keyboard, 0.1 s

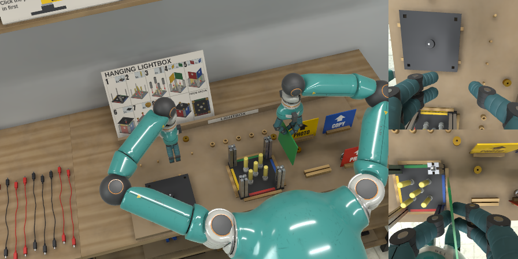R 223 1303 1038, 0 100 3, 96 0 27, 0, tips 0 -9 145, 12 5 146, -12 7 146. L -182 1342 997, 0 100 0, -23 0 97, 40, tips 0 29 146, 12 -28 146, -12 -28 147. Base. Camera 1549, -6 77 63, 100 8 0

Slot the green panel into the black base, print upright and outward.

R> a13 r4 w2 q9
